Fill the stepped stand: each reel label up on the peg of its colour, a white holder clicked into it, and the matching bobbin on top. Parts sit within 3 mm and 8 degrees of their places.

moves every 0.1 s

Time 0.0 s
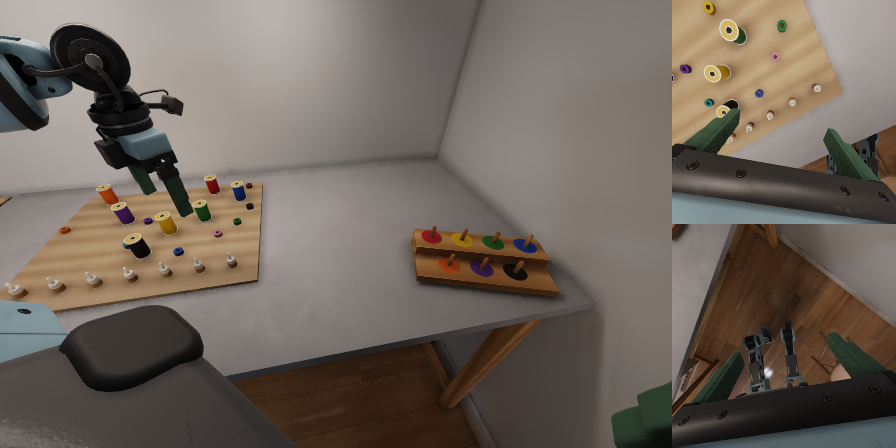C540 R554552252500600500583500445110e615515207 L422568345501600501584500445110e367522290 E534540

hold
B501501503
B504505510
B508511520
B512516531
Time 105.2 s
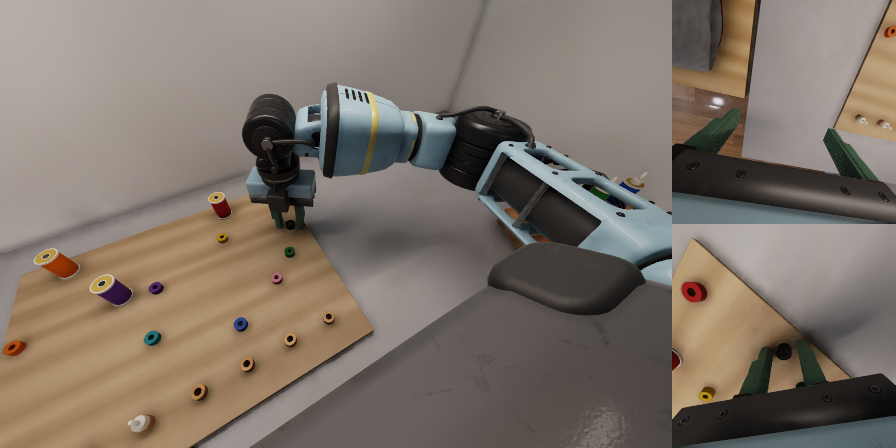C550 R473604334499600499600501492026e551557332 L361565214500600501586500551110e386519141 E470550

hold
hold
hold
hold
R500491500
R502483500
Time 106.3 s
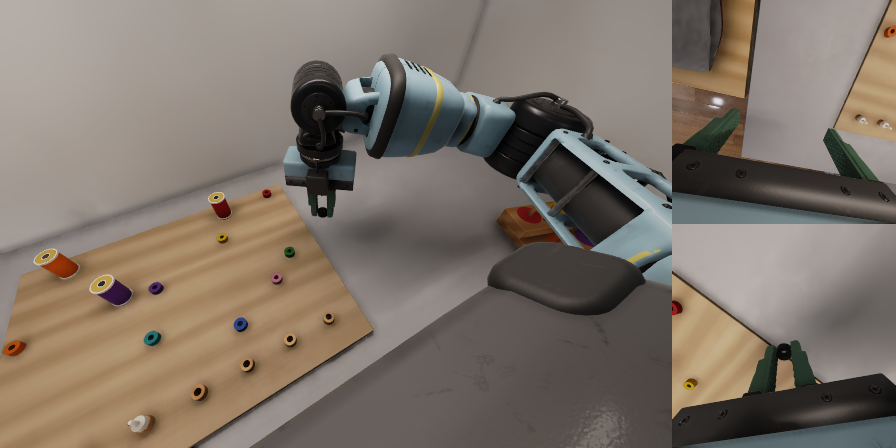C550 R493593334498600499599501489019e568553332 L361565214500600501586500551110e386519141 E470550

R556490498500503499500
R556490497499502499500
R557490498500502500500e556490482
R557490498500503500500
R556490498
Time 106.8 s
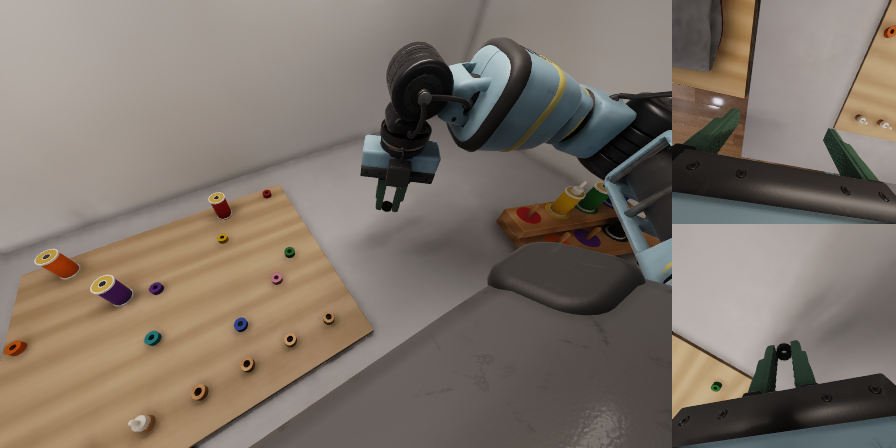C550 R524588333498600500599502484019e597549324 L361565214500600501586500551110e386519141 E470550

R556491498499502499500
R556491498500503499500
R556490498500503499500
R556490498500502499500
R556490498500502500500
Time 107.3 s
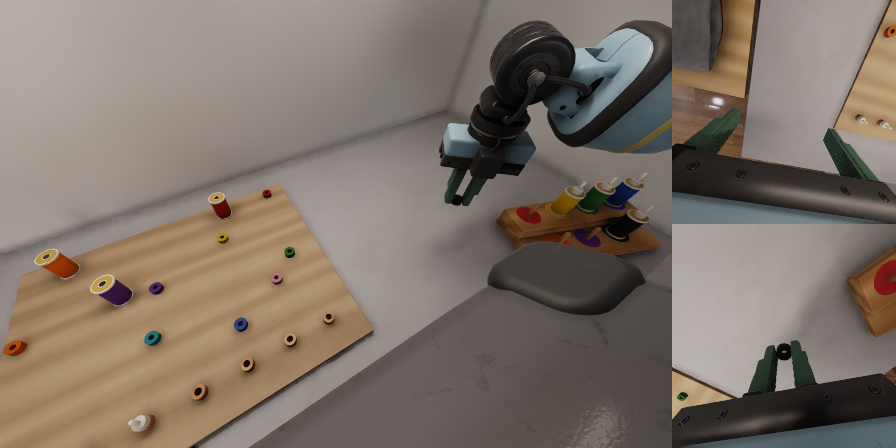C550 R554583332499600500598501480019e623544305 L361565214500600501586500551110e386519141 E470550

R556490498500503500500
R556490498
R555490498500502499500e523493456
R556490498500503499500e518496458
R556491498499503500500
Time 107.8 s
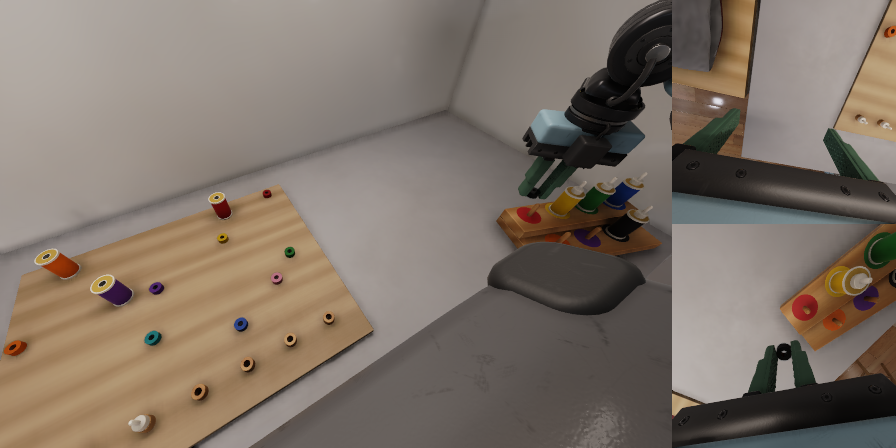C550 R585578331498600500597502475019e638539280 L361565214500600501586500551110e386519141 E470550

R556491497499503500500
R556490498500503499500
R556490498e506490467
R556491498500502499500e503482470
R556493498500503499500e501482474
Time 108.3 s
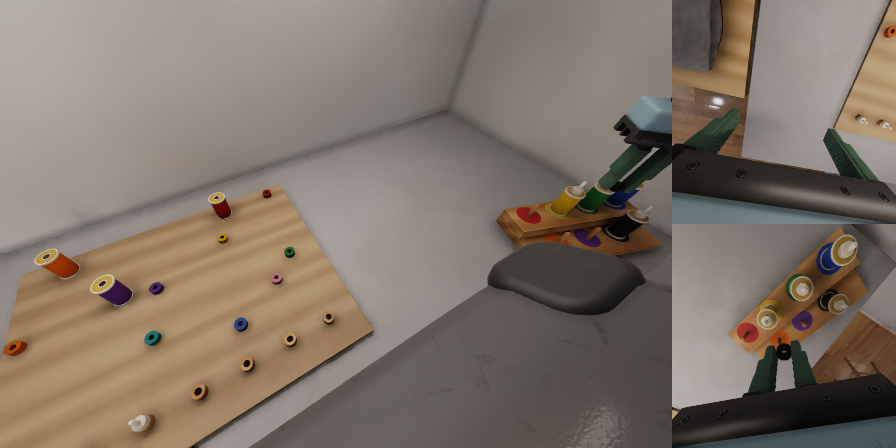C550 R615573330498600499596502471019e642534261 L361565214500600501586500551110e386519141 E470550

R556497498
R551507498500502500500
R544517498500503500500
R528520499
R512518500
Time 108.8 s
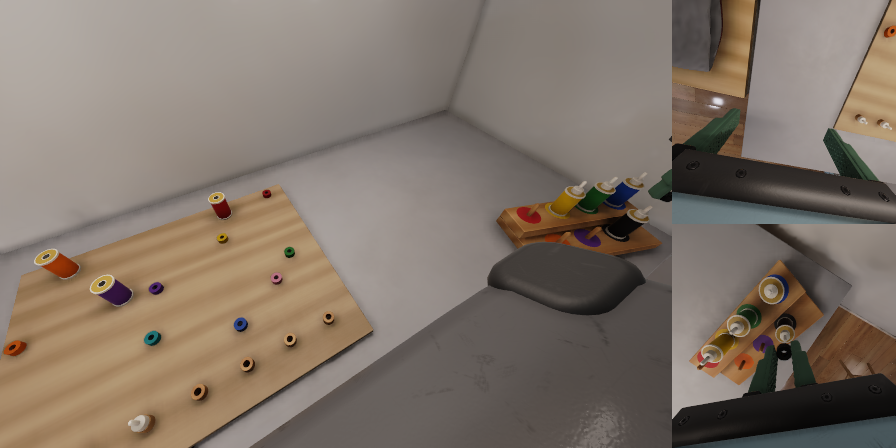C550 R637579330498600500594502467019e643531253 L361565214500600501586500551110e386519141 E470550

R503511500
R500505500
hold
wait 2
R500501500
R499502501
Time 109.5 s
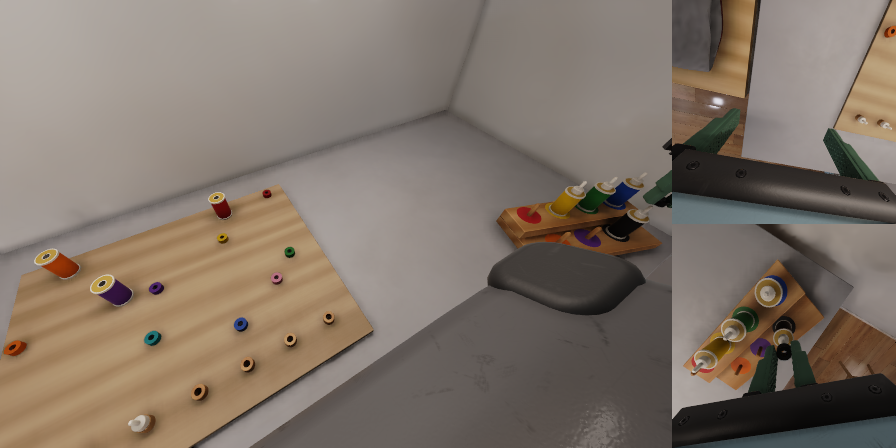C550 R637582330498600500594502467019e643532252 L361565214500600501586500551110e386519141 E470550

R499504501
R499505501
R500506500
R500506500e501505498
R500506499
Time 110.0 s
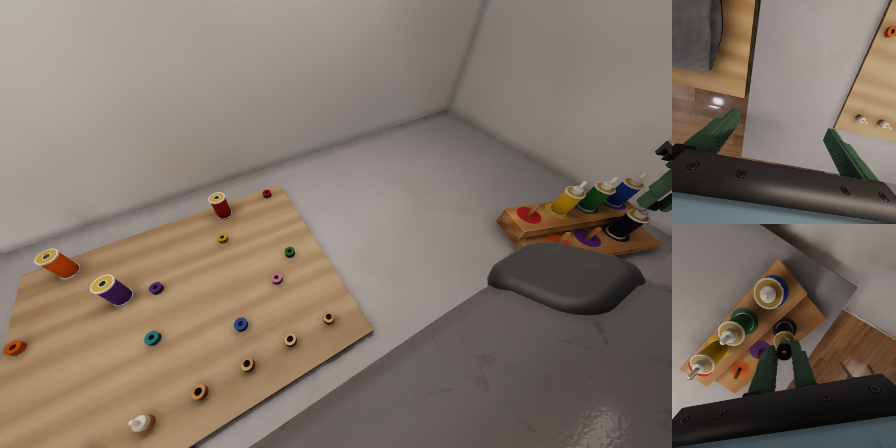C550 R637584330498600500594502467019e643533253 L361565214500600501586500551110e386519141 E470550

R500506500
R500506500
R500505500
R500504500
hold
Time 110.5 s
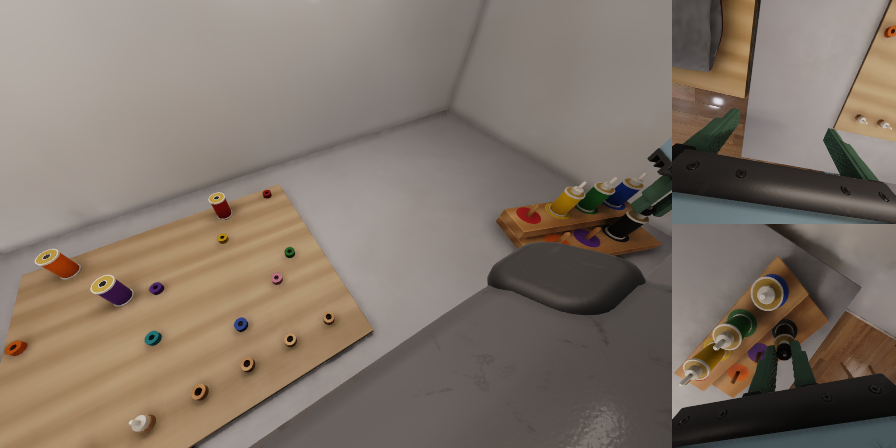C550 R637587330498600500594502467019e643533253 L361565214500600501586500551110e386519141 E470550

R500501500
hold
hold
R500500500500500500515
hold
hold
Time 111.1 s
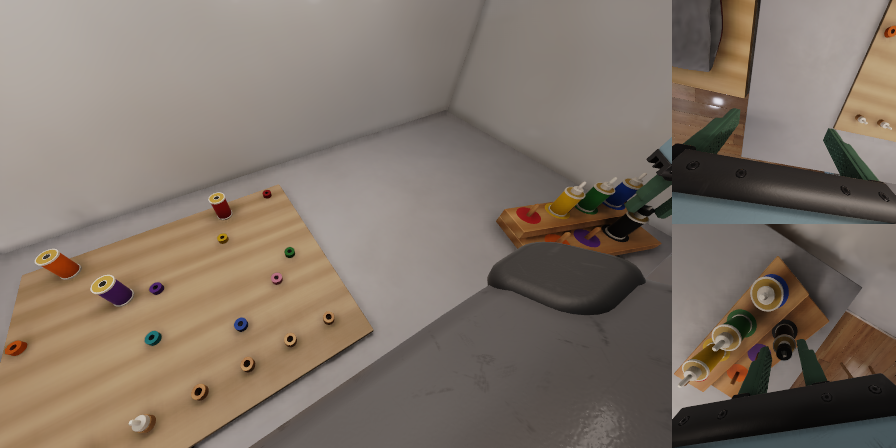C550 R637588330498600500594502467034e643533253 L361565214500600501586500551110e386519141 E470550

hold
hold
R500491500
R500479500
R493469501500499500500
R484466501500498500500e499496506
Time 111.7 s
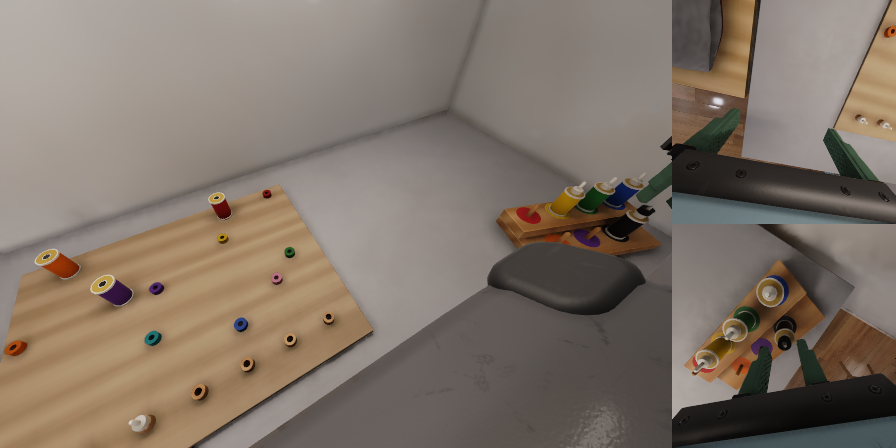C550 R636580330498600500595502468034e643532253 L361565214500600501586500551110e386519141 E470550

R469474501500497500500e499499509
R454486501500496500500e499501513
R446497501500496500500e499502516
R444504501500496500500e499503518
R443508501500495500500e498503522
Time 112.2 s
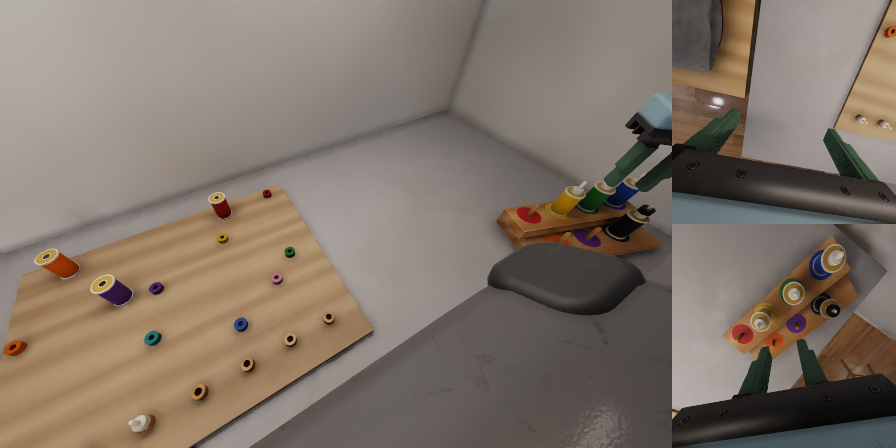C550 R612573330499600500597501474034e642532260 L361565214500600501586500551110e386519141 E470550

R443508500500495500500e496504528
R443507499500496501500e495505530
R444507498500496501500e492508535
R444507497500495501500
R444507497500495501500
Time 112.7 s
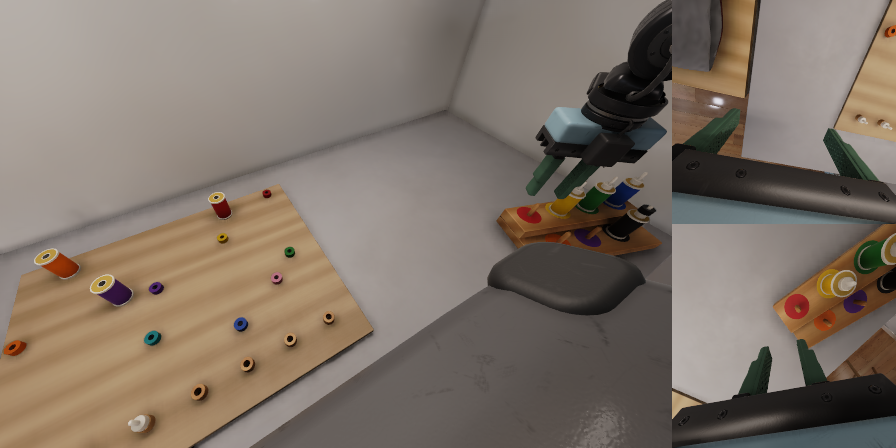C550 R582576329499600500599501483034e639535278 L361565214500600501586500551110e386519141 E470550

R444507495500496500500
R444506494500496500500
R444506492500495501500
R444506490500495501500
R445506488500496500500e459516547
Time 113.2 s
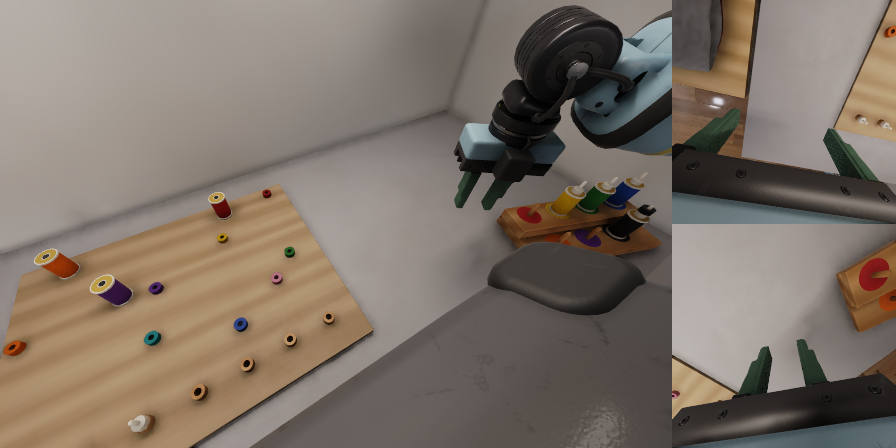C550 R551580325499600500600501491034e624545304 L361565214500600501586500551110e386519141 E470550

R445505487500496500500e452515545
R445505485500495501500e449515540
R445506483499495501500e448510535
R446506481499496501500e447499530
R447506479500496500500e446491526
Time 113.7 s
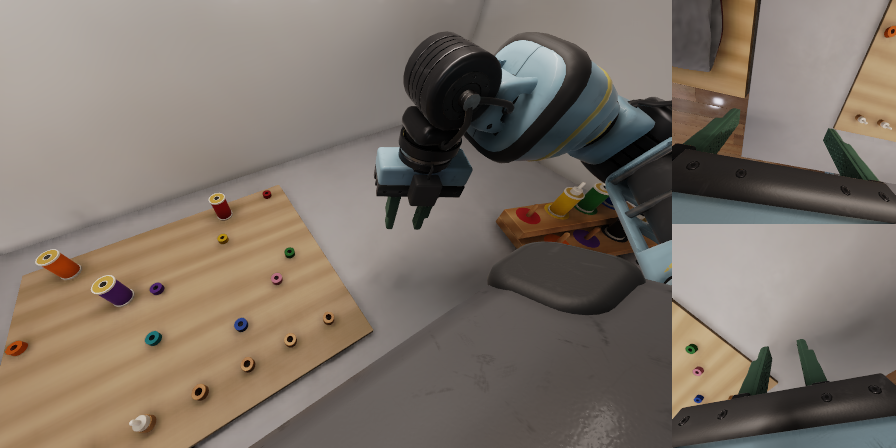C550 R522583316500600499600500499034e596550325 L361566214500600501586500551110e386519141 E470550

R448506478500495500500e446491522
R449505477500495501500e443490516
R450506476500496501500e443495512
R450506475500496501500e441499507
R450507474499495500500e439502502
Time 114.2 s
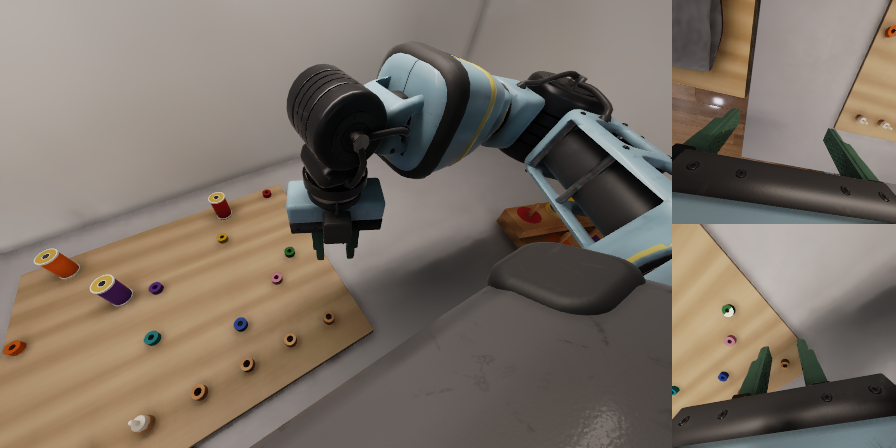C550 R494586303500600500600500508034e564546333 L361565214500600501586500551110e386519141 E470550

R450507473500495500500e441502498
R451509473500495501500
R452510472500496501500
R455514474500496500500
R460519477500495500500
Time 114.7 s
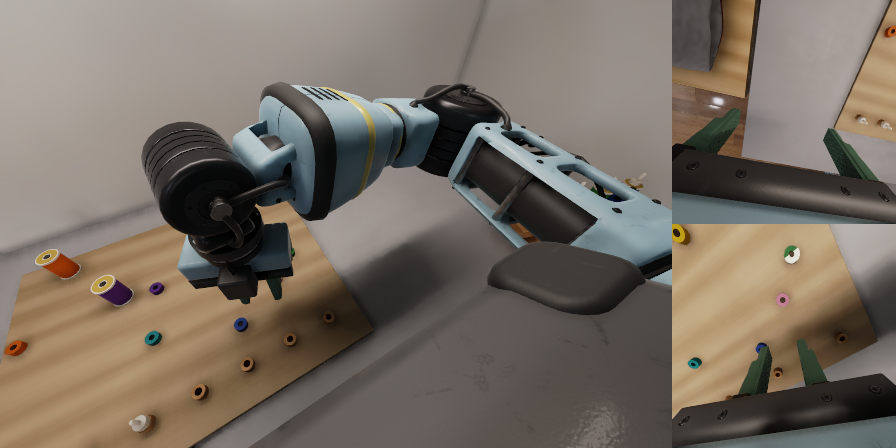C550 R468592289501600500599499516034e533549329 L361566214500600501586500551110e386520141 E470550

R473520484
R486518492500498501500
R495512497
R499506499
hold
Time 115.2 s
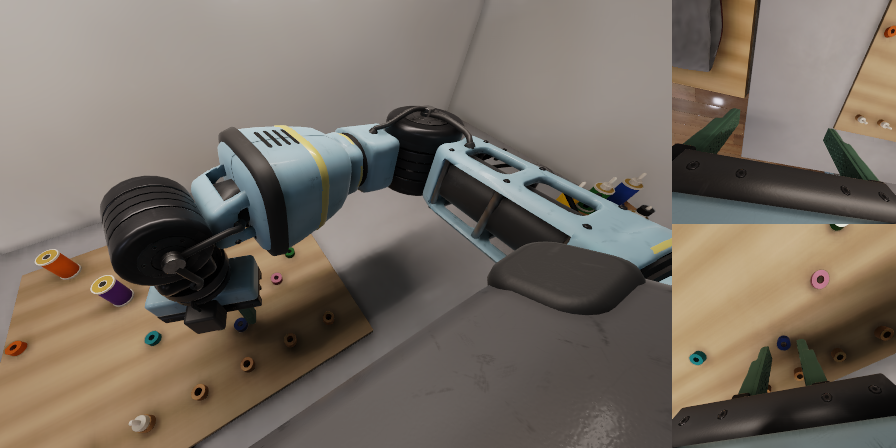C550 R460599284501600500598499520034e525553325 L361566214500600501586500551110e386520141 E470550

hold
hold
R500508501
R500516501
R500514500
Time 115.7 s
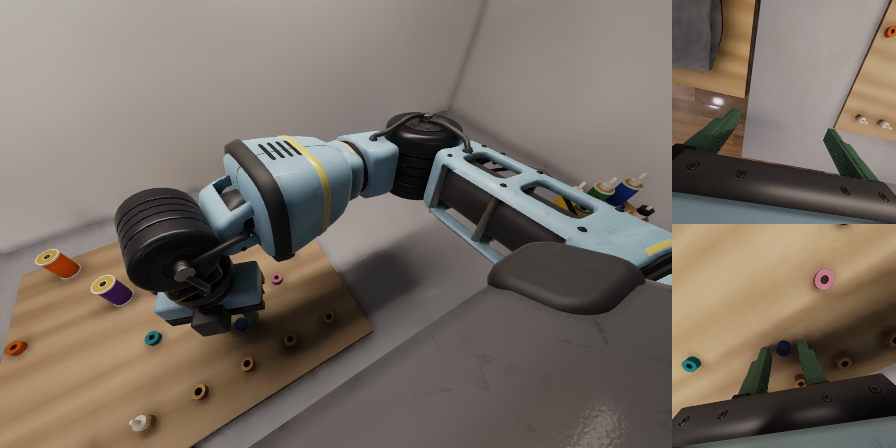C550 R460604284501600500598500520034e526555325 L361566214500600501586500551110e386520141 E470550

R500507500
R500503500
R500501500
hold
R500500500500500500466
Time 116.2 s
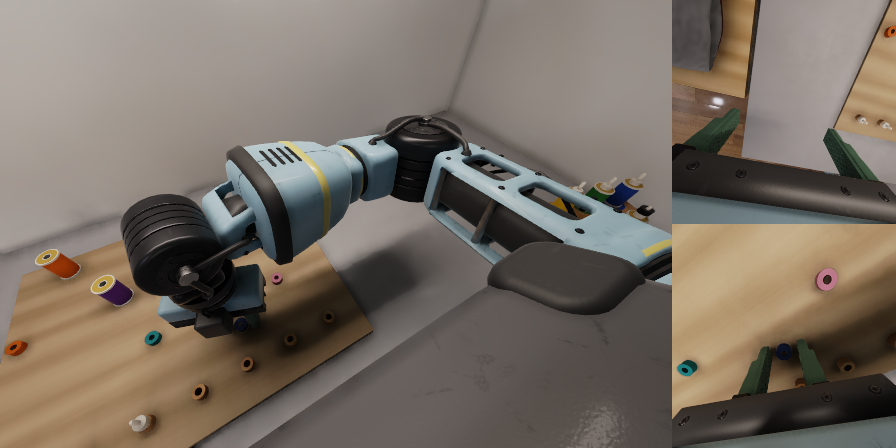C550 R460605284500600500598500520034e526556325 L361566214500600501586500551110e386520141 E470550

hold
hold
hold
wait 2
R500491500
R502483501
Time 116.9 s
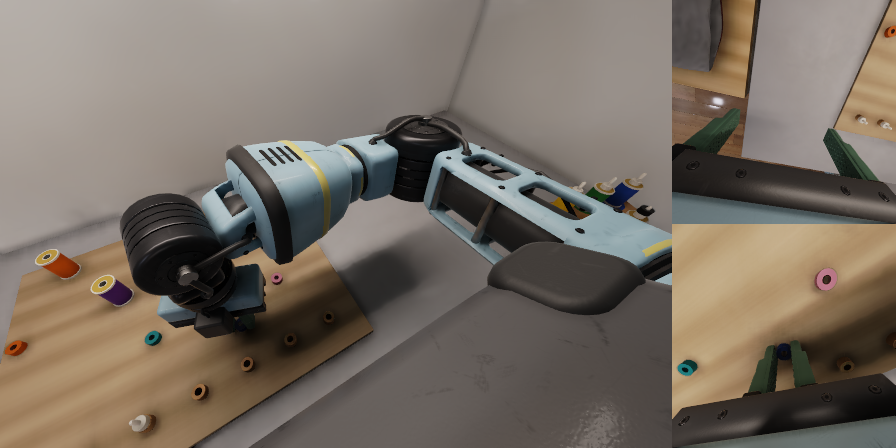C550 R460604284500600500598500520019e526555325 L361566214500600501586500551110e386520141 E470550

R512480506500503500500
R524482513500507500500
R536484520500508500500
R544486524500508500500
R548488525500509500500e555492513
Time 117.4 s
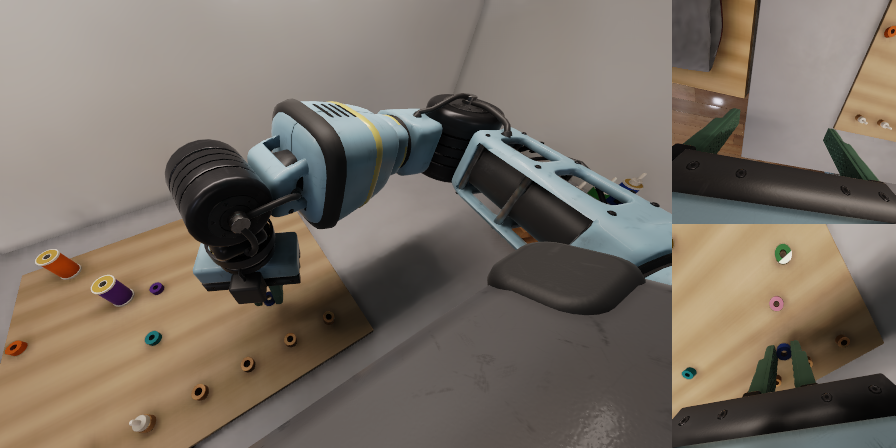C550 R475594292499600500600501509019e541551331 L361566214500600501586500551110e386520141 E470550

R549489525500509499500e556492509
R548490525500508499500e558494505
R548490525500508499500e558495500
R549491525500509499500e559495495
R549491524500509500500e560495490
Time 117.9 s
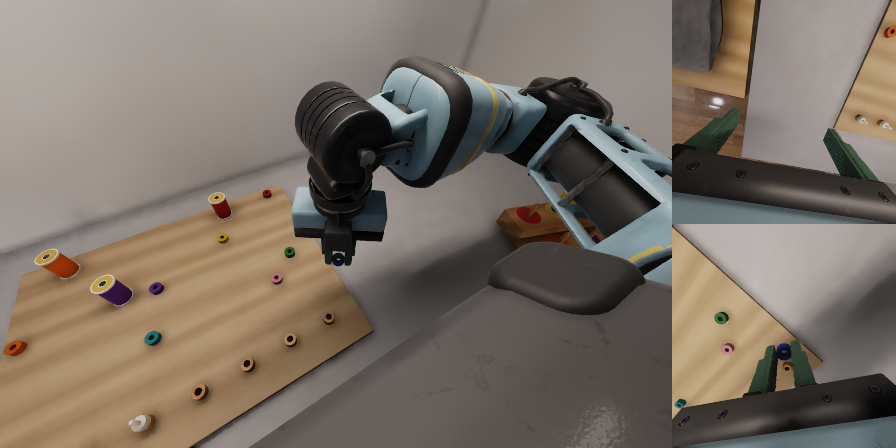C550 R501588306500600500600500493019e573548332 L361565214500600501586500551110e386519141 E470550

R549491523500508500500e559494485
R550491523500508499500
R550492522500508499500
R550492521500508500500
R551491520500508500500
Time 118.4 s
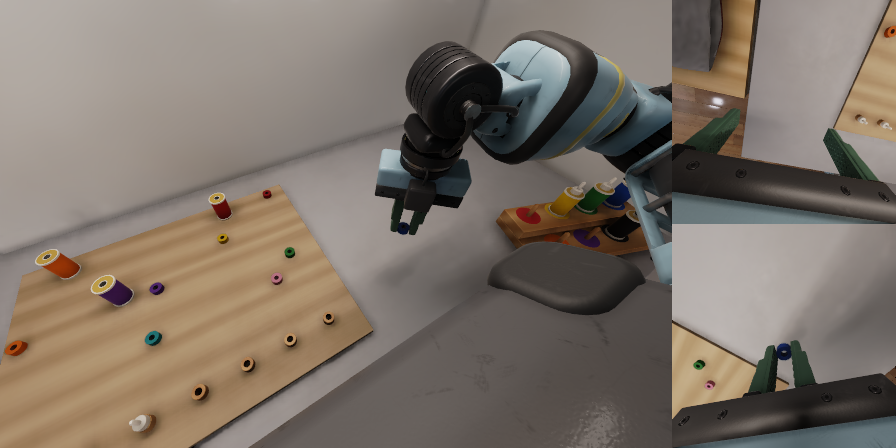C550 R528584318499600500597501478019e604545321 L361566214500600501586500551110e386520141 E470550

R552492519500509499500
R552492518500509499500
R552492517500508499500
R552492516500508500500
R552491515500509500500
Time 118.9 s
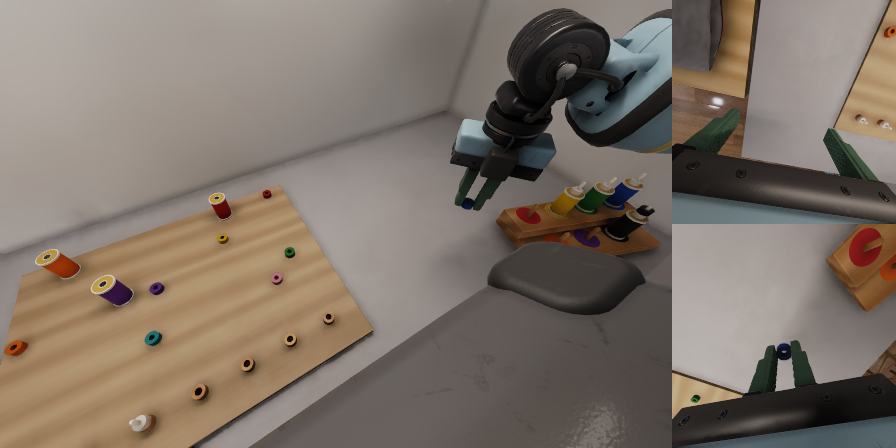C550 R556580328499600499593501462019e627542300 L361566214500600501586500551110e386520141 E470550

R553491514500509499500e525497463
R553491513500508499500e520499466
R553491512501508499500e517500467
R553491512501509499500e513499471
R554491511500509499500e510499475
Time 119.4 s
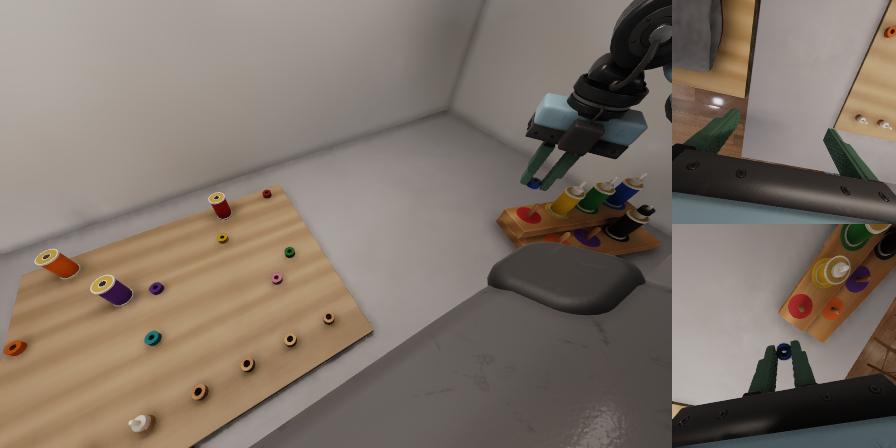C550 R585574335499600500585501448019e638541282 L361565214500600501586500551110e386519141 E470550

R554490511500508500500
R553490510500508500500e506492480
R553490510500508499500e505484480
R553490510500508499500e502477485
R553490510500509499500e500475488
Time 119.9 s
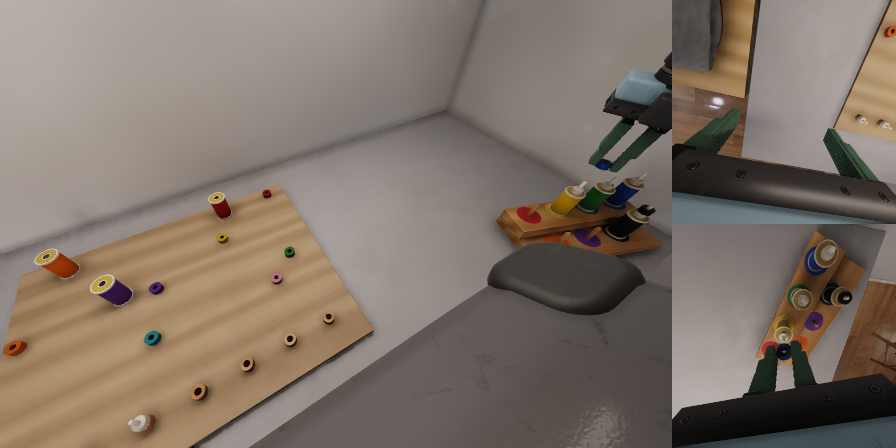C550 R614569340498600499576501435019e641535271 L361565214500600501586500551110e386520141 E470550

R554492510501509499500e499477490
R553496510501508499500e498484497
R547506509500508500500e499496500
R539516508500508500500
R524520505
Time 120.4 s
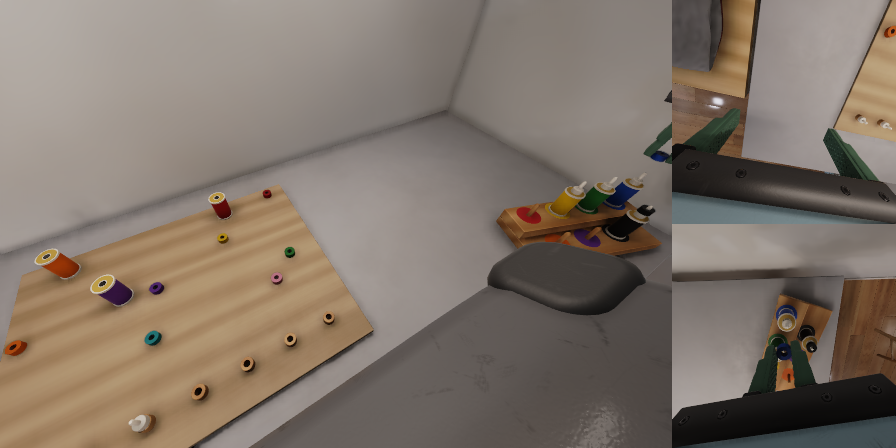C550 R640570345498600500565501424019e640529269 L361565214500600501586500551110e386520141 E470550

R510519502500502499500
R502512500
R500505500
hold
hold
hold
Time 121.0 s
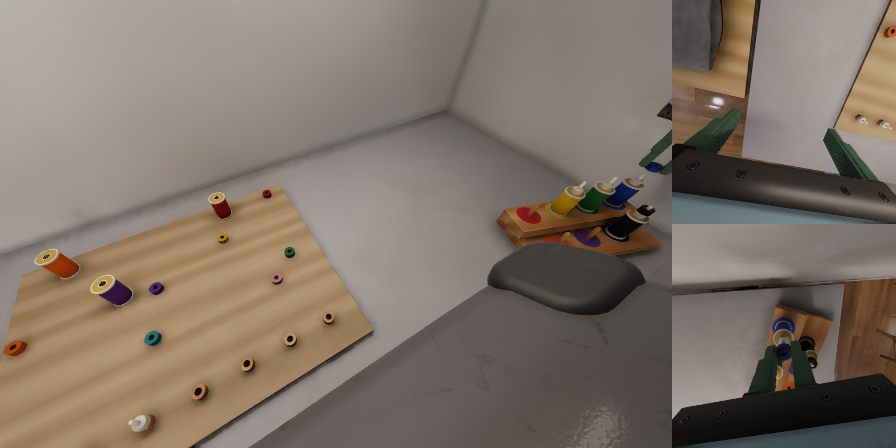C550 R643576346499600500564501423019e640529269 L361565214500600501586500551110e386520141 E470550

R499502500
R499504501
R499506501
R500506500
R500506500
